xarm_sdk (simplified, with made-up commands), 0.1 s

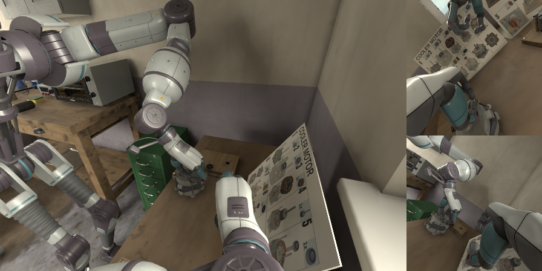R 770 -63 166, -10 56 -82, -14 81 57, 19, tips 24 31 133, 25 86 135, 8 54 93. L 619 82 79, 2 18 -98, -99 14 1, 0, tips 23 -46 133, 27 -70 135, 9 -55 80. Base. Camera 811 -359 535, -27 82 -51, 96 28 -4
right.set_servo_cartesian([770.0, -63.5, 166.2, 145.4, 0.0, -170.4])
right.set_gripper_position(136)
right.move_thumb(24.4, 30.7, 133.4)
right.move_index(25.4, 86.2, 135.1)
right.move_middle(8.4, 54.2, 92.5)
left.set_servo_cartesian([619.1, 82.4, 78.5, 179.7, 10.6, -98.1])
left.set_gripper_position(0)
left.move_thumb(23.5, -46.2, 133.2)
left.move_index(27.2, -70.3, 134.8)
left.move_middle(9.0, -54.9, 80.5)
base.move(0.0, 0.0, 0.0)

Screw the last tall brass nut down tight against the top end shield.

right.set_servo_cartesian([771.1, -63.6, 168.8, 145.4, 0.2, -170.4])
right.move_thumb(24.4, 30.1, 133.4)
right.move_index(25.4, 86.2, 135.0)
right.move_middle(8.4, 54.8, 92.7)
left.set_servo_cartesian([620.2, 82.8, 78.5, 180.1, 9.7, -118.7])
left.move_thumb(24.0, -49.2, 132.2)
left.move_index(27.7, -67.3, 133.8)
left.move_middle(9.0, -54.7, 80.5)
base.move(-0.1, 0.0, 0.0)
